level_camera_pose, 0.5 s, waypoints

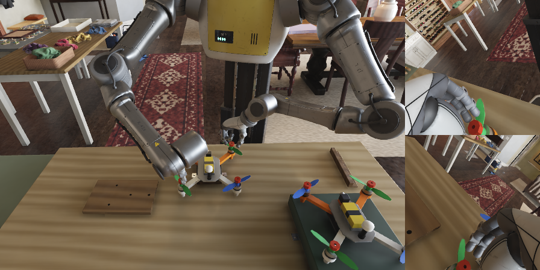R -92 610 594, 0 100 1, -30 -1 95, 35, tips 14 25 134, 25 76 135, 7 76 135, -11 43 71. L 105 625 791, 0 100 0, 86 0 -52, 35, tips 14 -25 134, 25 -76 135, 7 -76 135, -11 -43 71. Base. Camera 1532, -2 59 80, 100 3 0
R477653399500600501470499595035t500500500i500500500m500500500r500500500 L526656448500600500586500448035t500500500i500500500m500500500r500500500 B500500500

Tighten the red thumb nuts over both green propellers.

R477656399500600500469500595035m500499500 Lt500499500r500500499
